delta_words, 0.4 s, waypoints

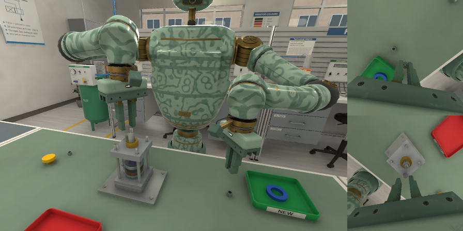R -122 180 391, -1 100 0, -70 -1 -72, 21. L 170 293 361, -1 100 0, -27 0 96, 12. Base. Camera 351, 1 37 93, 100 -2 0

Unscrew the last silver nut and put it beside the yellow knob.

R down 33 near 1 L right 0 close 12 B500500500
